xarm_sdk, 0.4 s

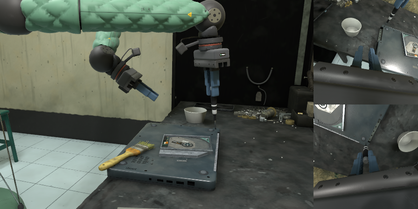R 1106 -38 138, 10 1 -99, -62 78 -5, 14. L 911 22 100, 81 11 -57, 14 -99 0, 16. Camera 1162 -847 292, -26 94 -24, 96 27 0
right.set_servo_cartesian([1106.1, -38.4, 137.5, -176.9, 5.0, -141.2])
right.set_gripper_position(112)
left.set_servo_cartesian([911.3, 22.4, 99.7, 179.9, -55.1, 8.0])
left.set_gripper_position(127)

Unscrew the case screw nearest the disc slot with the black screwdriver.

right.set_servo_cartesian([1106.0, -38.6, 134.5, -173.2, -0.5, -88.2])
right.set_gripper_position(1)
left.set_servo_cartesian([911.4, 22.4, 98.4, 179.9, -55.0, 8.1])
